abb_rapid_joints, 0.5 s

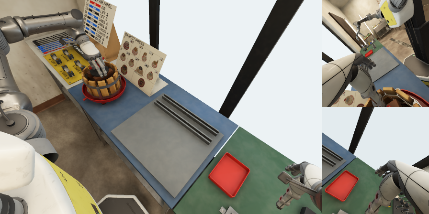R joints 69 95 -53 112 -96 67 -141, 557 -360 305, 0 0 -100, 100 0 0, 104, tips 9 -10 133, 25 112 135, 7 113 135, -11 113 131. L joints 80 104 -87 86 155 -86 -96, 458 547 249, 1 -18 -98, -3 98 -18, 104, tips 9 8 134, 26 -112 135, 7 -113 135, -11 -43 71. Torso joints 750. Base. Camera 211 -175 782, 47 44 -77, 71 -70 3
T_ROB_R: MoveAbsJ [68.7,94.9,-53.4,111.9,-96.4,66.8,-140.7], vmax, fine, tool0;
T_ROB_R: g_MoveTo 103.7;
T_ROB_R: Set_thumb [8.8,-10.0,133.1];
T_ROB_R: Set_index [24.9,112.3,134.9];
T_ROB_R: Set_middle [6.5,112.7,135.3];
T_ROB_R: Set_ring [-11.4,113.1,131.3];
T_ROB_L: MoveAbsJ [79.7,103.6,-87.1,85.6,154.8,-85.8,-96.2], vmax, fine, tool0;
T_ROB_L: g_MoveTo 103.7;
T_ROB_L: Set_thumb [9.0,8.2,133.6];
T_ROB_L: Set_index [25.8,-112.3,134.7];
T_ROB_L: Set_middle [7.0,-112.8,135.3];
T_ROB_L: Set_ring [-10.6,-43.2,70.9];
Set_torso [749.5];
Set_base [0.0,0.0,0.0];

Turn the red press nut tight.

T_ROB_R: MoveAbsJ [68.6,94.8,-53.5,111.8,-96.6,66.6,-140.7], vmax, fine, tool0;
T_ROB_L: MoveAbsJ [78.1,92.9,-88.0,57.9,154.5,-100.5,-105.5], vmax, fine, tool0;
T_ROB_L: g_MoveTo 103.1;
T_ROB_L: Set_thumb [9.1,9.6,132.8];
T_ROB_L: Set_index [25.8,-112.4,134.7];
T_ROB_L: Set_middle [6.9,-113.0,135.3];
T_ROB_L: Set_ring [-10.6,-43.8,70.4];
Set_torso [750.7];
Set_base [-0.1,0.0,0.0];
